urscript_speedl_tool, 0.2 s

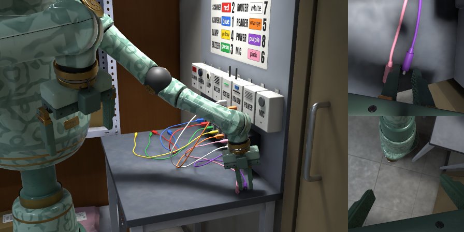R -176 229 627, -12 93 34, 72 -16 68, 110. L 219 555 1031, 18 98 -3, 98 -19 -11, 21. Base. Camera 1394, 0 30 95, 100 2 0

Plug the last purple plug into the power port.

speedl(in_tool([0.000, 0.000, 0.000, 0.00, 0.00, 0.00]), a=5) # right
rq_move(0) # right
speedl(in_tool([0.052, 0.003, -0.002, 0.00, 0.00, 0.00]), a=5) # left
rq_move(207) # left
set_base([0.000, 0.000, 0.00])
